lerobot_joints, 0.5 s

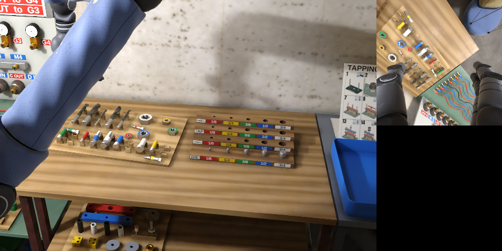R joints 12 135 -12 115 -72 40 22, 466 -650 294, -1 0 -100, 0 100 0, 152, tips 0 -92 177, 15 90 178, -15 90 178. Torso joints 574. Base. Camera -816 -123 967, 67 -52 -53, -61 -79 1
{"j1.pos": 12.1, "j2.pos": 134.8, "j3.pos": -11.7, "j4.pos": 115.3, "j5.pos": -72.1, "j6.pos": 40.4, "j7.pos": 22.2, "grip.pos": 100, "thumb_x.pos": 0.0, "thumb_y.pos": -91.8, "thumb_z.pos": 176.7, "index_x.pos": 15.2, "index_y.pos": 90.2, "index_z.pos": 178.2, "middle_x.pos": -15.2, "middle_y.pos": 90.2, "middle_z.pos": 178.2, "t1.pos": 574.4, "forward.pos": 0.0, "left.pos": 0.0, "turn_left.pos": 0.0}

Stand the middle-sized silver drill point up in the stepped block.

{"j1.pos": 12.3, "j2.pos": 134.6, "j3.pos": -12.0, "j4.pos": 115.2, "j5.pos": -72.0, "j6.pos": 40.4, "j7.pos": 22.0, "grip.pos": 100, "thumb_x.pos": 0.0, "thumb_y.pos": -91.7, "thumb_z.pos": 176.7, "index_x.pos": 15.2, "index_y.pos": 90.1, "index_z.pos": 178.2, "middle_x.pos": -15.2, "middle_y.pos": 90.1, "middle_z.pos": 178.2, "t1.pos": 574.4, "forward.pos": 2.4, "left.pos": 45.5, "turn_left.pos": 3.5}
